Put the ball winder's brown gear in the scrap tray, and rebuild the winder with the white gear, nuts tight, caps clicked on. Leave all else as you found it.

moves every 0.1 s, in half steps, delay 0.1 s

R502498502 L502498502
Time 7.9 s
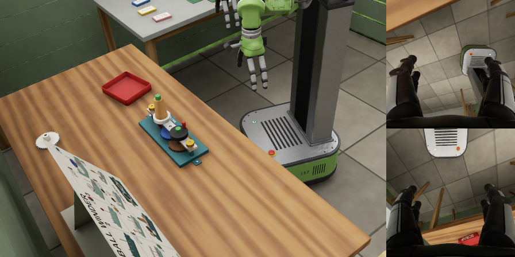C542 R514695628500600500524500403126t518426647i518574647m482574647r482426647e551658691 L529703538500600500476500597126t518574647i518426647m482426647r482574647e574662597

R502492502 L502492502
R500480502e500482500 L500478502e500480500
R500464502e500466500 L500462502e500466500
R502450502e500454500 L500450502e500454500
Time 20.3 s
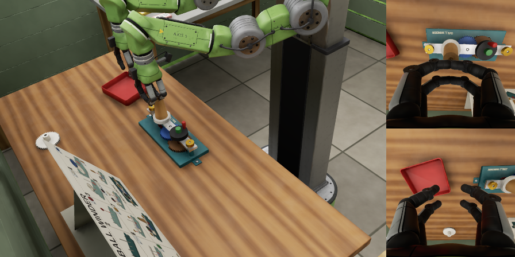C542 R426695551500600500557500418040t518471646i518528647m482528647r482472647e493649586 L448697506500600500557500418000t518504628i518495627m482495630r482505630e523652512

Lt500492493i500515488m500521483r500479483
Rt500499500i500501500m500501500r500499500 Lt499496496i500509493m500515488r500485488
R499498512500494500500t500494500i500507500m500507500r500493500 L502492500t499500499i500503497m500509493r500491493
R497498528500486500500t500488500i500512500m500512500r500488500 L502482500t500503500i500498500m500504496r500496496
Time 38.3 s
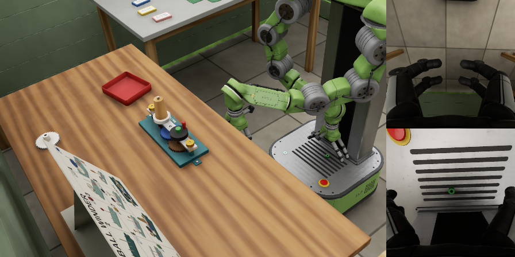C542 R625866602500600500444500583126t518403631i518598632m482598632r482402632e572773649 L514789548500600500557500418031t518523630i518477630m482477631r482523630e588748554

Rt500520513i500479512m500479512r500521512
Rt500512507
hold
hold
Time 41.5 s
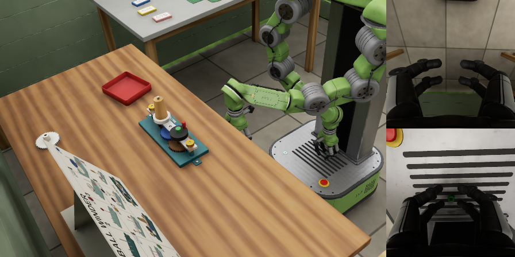C542 R623873602500600500444500583028t518478647i518522647m482522647r482479647e573774648 L514789548500600500557500418031t518523630i518477630m482477631r482523630e588748554

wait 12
R500504502
R500510502
R500516502
R502520500
R502518500
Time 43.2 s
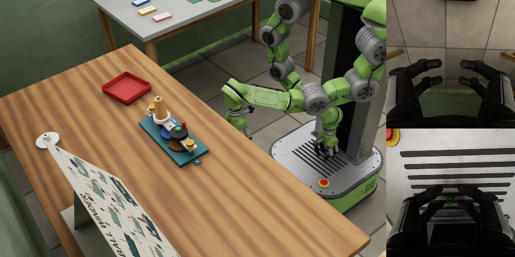C542 R623875602500600500444500583028t518478647i518522647m482522647r482478647e574775647 L514789548500600500557500418031t518523630i518477630m482477631r482523630e588748554

R500512500
hold
Rt500503500i500497500m500497500r500503500
Rt500508500i500495500m500495500r500505500
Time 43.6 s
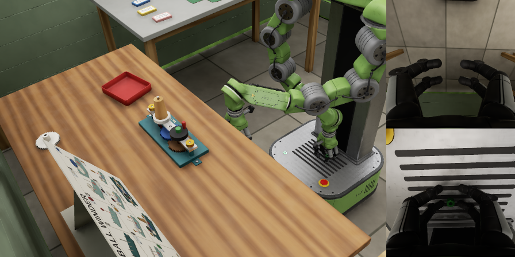C542 R623877602500600500444500583028t518478647i518522647m482522647r482478647e574775646 L514789548500600500557500418031t518523630i518477630m482477631r482523630e588748554

Rt500505500r500505500
Rt500505500i500495500m500495500r500505500
Rt500504500i500495500m500495500r500505500
Ri500495500m500495500r500505500
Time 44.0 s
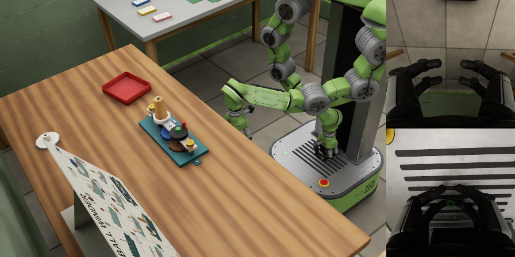C542 R623877602500600500444500583015t518485647i518516647m482516647r482484647e574775647 L514789548500600500557500418031t518523630i518477630m482477631r482523630e588748554

Rt500502499i500497498m500496498r500504498
Rt500504498i500493497m500491496r500509496
Rt500504498i500494497m500491496r500509496
Ri500495498
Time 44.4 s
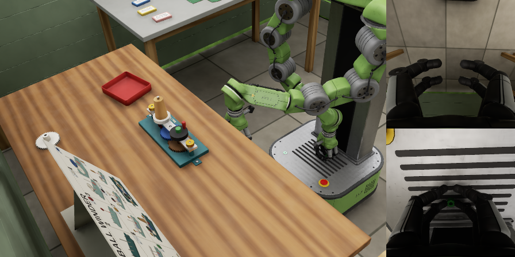C542 R623877602500600500444500583005t518489645i518510645m482515646r482486646e574775647 L514789548500600500557500418031t518523630i518477630m482477631r482523630e588748554

Rt500501499
hold
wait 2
R500496502
R500488502
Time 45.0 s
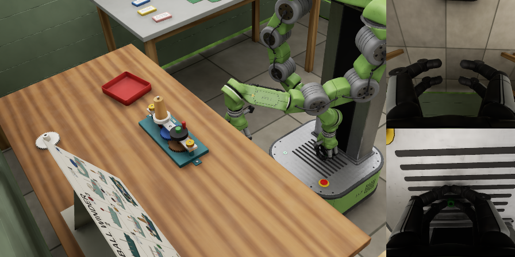C542 R623877602500600500444500583000t518491644i518507643m482515646r482486646e574775647 L514789548500600500557500418031t518523630i518477630m482477631r482523630e588748554

R502478500
R502470500
R500464500
R500462500
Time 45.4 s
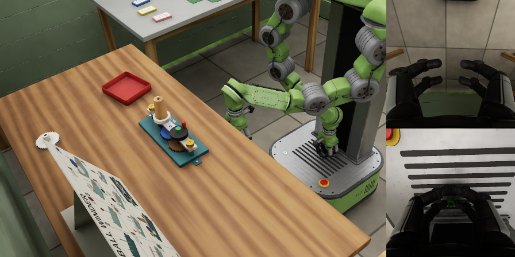C542 R623873602500600499444500583000t518491644i518507643m482515646r482486646e573774648 L514789548500600500557500418031t518523630i518477630m482477631r482523630e588748554

R500466500
R500474500
R502482500
R500492502
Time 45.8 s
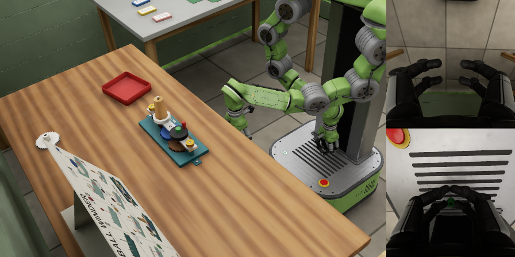C542 R623866602500600499444501583000t518491644i518507643m482515646r482486646e571773650 L514789548500600500557500418031t518523630i518477630m482477631r482523630e588748554

hold
hold
L500498500
R502496500 L500496500
R500490500 L502490500
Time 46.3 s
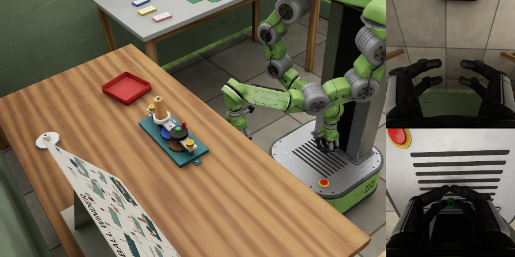C542 R623865602500600500444500583000t518491644i518507643m482515646r482486646e571772650 L514789548500600500557500418031t518523630i518477630m482477631r482523630e588747554

R500484500e502482500 L502482500e500484500
R500476500e502472498 L502474500e500474500
R502470500e502466498 L500468502e500466500
R500464500e500464500 L502464502e500464500
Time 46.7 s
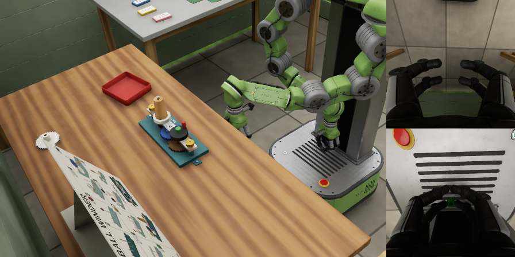C542 R623861602500600500444500583000t518491644i518507643m482515646r482486646e571768650 L514784548500600500557500418031t518523630i518477630m482477631r482523630e588743554

R502456500e502456500 L502456500e500458500
R502450500e500452500 L502450500e500452500
R500446500e500450502 L502446500e500448500
R500442500e498448502 L502440500e498444500
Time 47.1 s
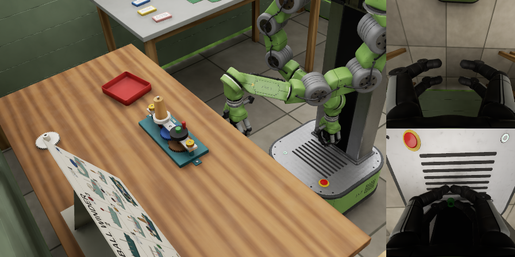C542 R623851602500600500444500583000t518491644i518507643m482515646r482486646e570758650 L514775548500600500557500418031t518523630i518477630m482477631r482523630e588733554

R500444500e498450502 L502442500e498446500
R500450502e500452500 L500446500e498450500
R500454500e500454500 L500454502e500454500
R502456500e502454500 L500454500e500454500
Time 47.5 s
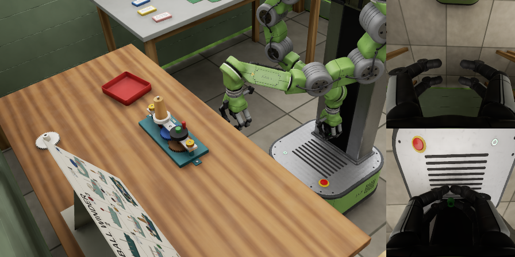C542 R623841602500600500444500583000t518491644i518507643m482515646r482486646e570751650 L514765548500600500557500418031t518523630i518477630m482477631r482523630e588725554

R502454500e502456500 L502454500e500456500
R502454500e500456500 L502452500e500454500
R500456500e500456500 L502454502e500456500
R502456500e500456500 L502454502e500456500
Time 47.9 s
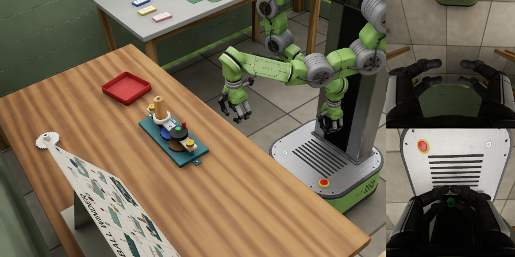C542 R623831602500600500444500583000t518491644i518507643m482515646r482486646e570739650 L514754548500600500557500418031t518523630i518477630m482477631r482523630e588713554

R500456500e500456500 L502456500e500458500
R502456500e500456500 L502456500e500456500
R500454500e500454500 L502454500e500454500
R502456500e502454500 L502454500e500454500
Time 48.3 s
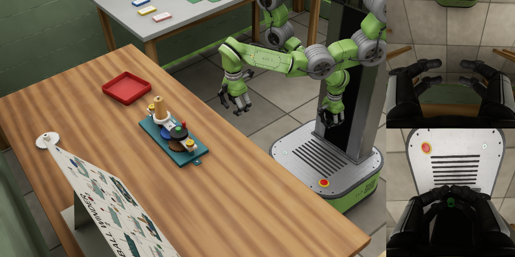C542 R623821602500600500444500583000t518491644i518507643m482515646r482486646e570730650 L514745548500600500557500418031t518523630i518477630m482477631r482523630e588704554

R502454500e500454500 L502452500e500454500
R502454502e500456500 L502454500e500456500
R500456500e500456500 L502454502e500456500
R500458500e500456500 L502458502e500458500
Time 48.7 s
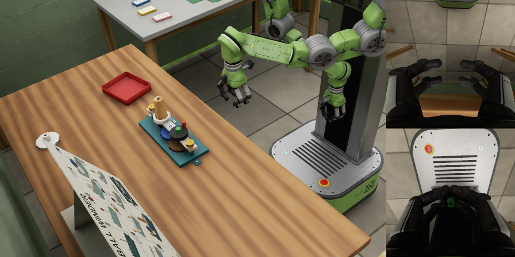C542 R623813602500600500444500583000t518491644i518507643m482515646r482486646e570723650 L514737548500600500557500418031t518523630i518477630m482477631r482523630e588697554

R502454500e500456500 L502454500e500456500
R502454500e500456500 L502454500e500456500
R502458500e500456500 L502454500e500456500
R500456500e500456500 L502456500e500456500
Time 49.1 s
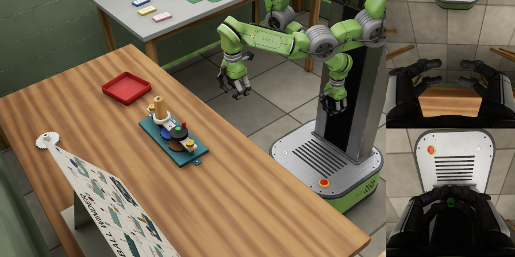C542 R623803602500600500444500583000t518491644i518507643m482515646r482486646e570712650 L514727548500600500557500418031t518523630i518477630m482477631r482523630e588686554

R500456500e500456500 L502456500e500456500
R500456500e500456500 L502454500e500456500
R502458502e502456500 L502456502e500458500
R502456502e500456500 L502456502e500458500
